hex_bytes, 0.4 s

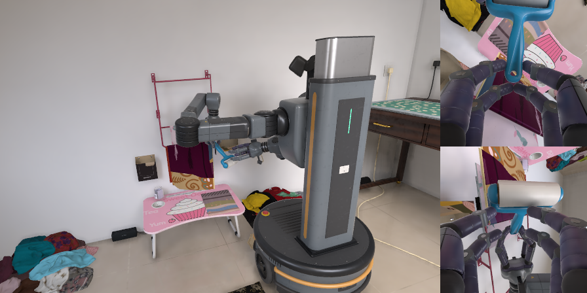R 55 508 1375, -90 28 34, -37 -4 -93, 50, tips 22 -37 175, 22 32 175, -22 31 175, -22 -32 175. L -66 458 1429, -8 100 4, -52 0 -85, 24, tips 21 22 176, 22 -21 176, -22 -9 172, -22 9 172. Camera 1102, -2 32 95, 100 5 0

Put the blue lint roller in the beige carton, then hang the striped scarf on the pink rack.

7CF80E7BC80080080096E8007C78108008578088008638088007A9808800800800800800800F0B8008008008007F480C8007F380C800807811
